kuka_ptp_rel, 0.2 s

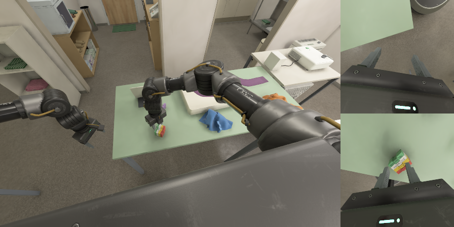R joints 75 2 -105 77 -72 -11 -41, 493 -31 877, 0 0 -100, 43 -90 0, 44. L joints 83 41 -110 105 -67 -11 30, 468 295 920, 0 0 -100, -84 54 0, 84. Torso joints 861. Base. Head -14 56. Camera 119 -17 1545, 54 -14 -83, -24 -97 0

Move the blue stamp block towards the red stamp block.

R: PTP_REL {A1 -0.06, A2 0.06, A3 -0.12, A4 -0.22, A5 0.32, A6 0.23, A7 23.39}
L: PTP_REL {A1 -0.18, A2 -0.08, A3 -0.05, A4 -0.19, A5 0.14, A6 -0.10, A7 -0.12}
SET_torso({t1 1.6})
